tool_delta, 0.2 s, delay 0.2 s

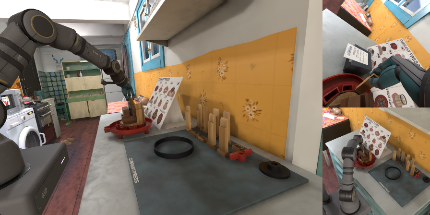R -186 126 856, 9 99 6, 34 -9 94, 4, tips 14 29 104, 18 45 106, 4 46 106. Base. Camera 282, -2 20 98, 100 8 0

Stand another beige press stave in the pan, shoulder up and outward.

R480499500499521503496t501511496i499491497m500497499 B500500500
